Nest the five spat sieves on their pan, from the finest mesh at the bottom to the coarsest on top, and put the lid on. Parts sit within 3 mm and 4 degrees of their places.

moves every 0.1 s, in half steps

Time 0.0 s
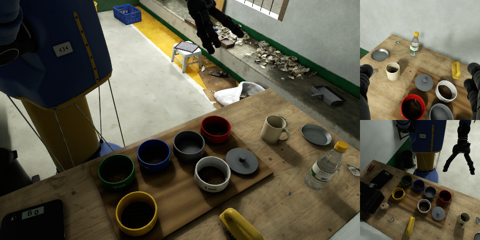C543 R541583436562554444439488422152t500408677i515590678m485590678e435483408

R499498504
B498503496
B492511485
B485522472
B479533459
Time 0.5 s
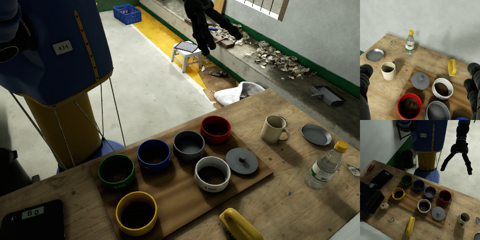C543 R536583433559555440434489425152t500408677i515590678m485590678e431483412

B473541448
B470547440
B468551435
B467552435
B468550437
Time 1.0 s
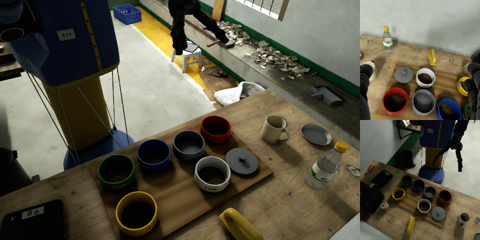C543 R519583428543554428419488443152t500408677i515590678m485590678e412483430

B471545443
B476538452
B481529463
B488518477
B495507491
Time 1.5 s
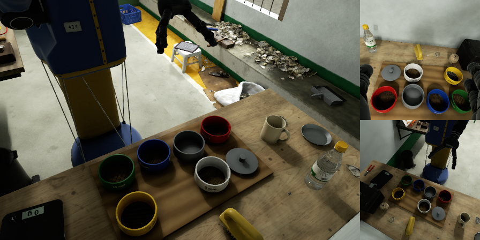C543 R508583426532554423412488455152t500408677i515590678m485590678e401484444

hold
hold
hold
hold
hold
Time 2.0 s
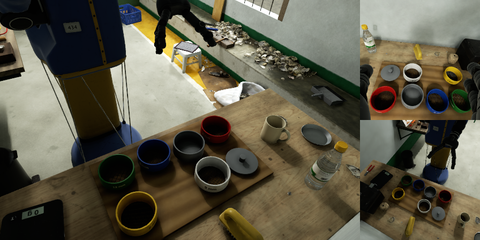C543 R508583426533554423412488455152t500408677i515590678m485590678e400483445

hold
hold
hold
hold
R494508492e494492506
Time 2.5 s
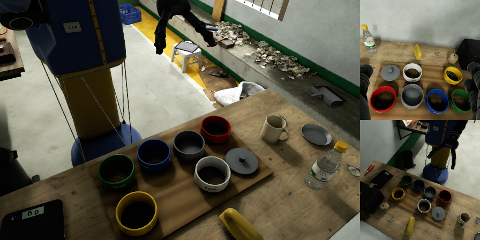C543 R508583425533555423412489455152t500408677i515590678m485590678e400483445

R487520477e485480520
R477532461e479470533
R469542448500498500500t500504500i500496500m500496500e474470534
R462550435502496501500t500505500i500495500m500495500e470488490
R458554428504494499500e463512440
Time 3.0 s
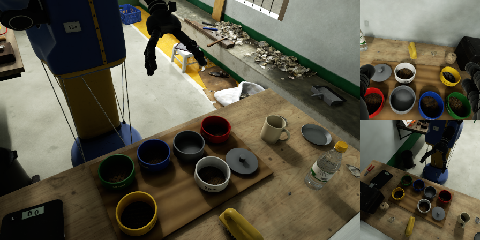C543 R500595411534554423412488453151t500412677i515586678m485586678e395477451

R456556423504492499500t500504500i500496500m500496500e459526413
R455558425504492499500t500502500i500499500m500499500e454532409
R454556426503492497500t500512504i500491503m500491503e447534409
R456554429503490497500t500502501i500498501m500498501e442540408
R458552430504490499500t500512503i500490502m500490502
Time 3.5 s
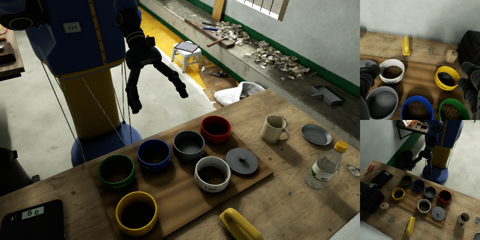C543 R488611389541557428416492446137t500420679i515579680m485579680e381485428

R458554428504490499500t500496497i500503498m500503498
R456556427503490499500t500504500i500498500m500498500
R456556427503488497500t500493497i500506498m500506498e412560408
R456556427505488497500
R458554428505490497500
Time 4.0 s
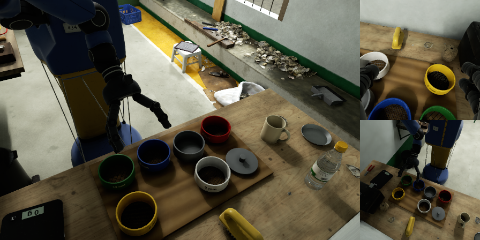C543 R475628368548559435422495438141t500418677i515581679m485581679e359500404

R459556426503490497500e397576423
R461556426503488497500e396578431
R463558427505488497500e398582438
R464558429505490497500e403586443
R470556438503490499500e403606441
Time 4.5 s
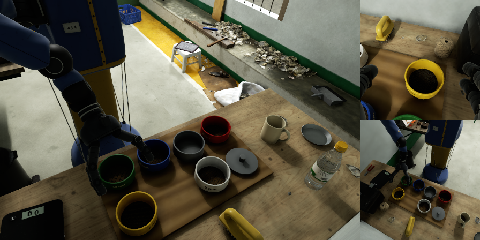C543 R465645348555560442428498431143t500417676i515582678m485582678e334520387

R479552447503490499500e407620443
R489542463e429608454
R499528479e455582469
R504512495e476552482
Re488524492
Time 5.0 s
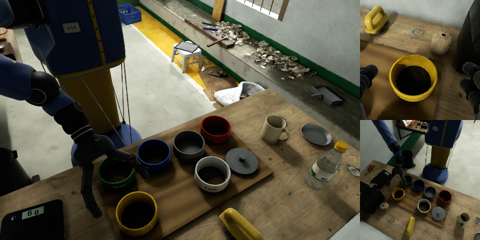C543 R463655340557561444430499428143t500417676i515582678m485582678e320542377

R501496503
hold
hold
hold
R503494505
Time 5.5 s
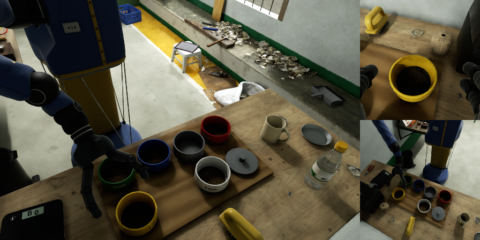C543 R462655340557560444430500428143t500417676i515582678m485582678e319543376

hold
R503494505
R501496504
hold
hold
R508506502501498498500
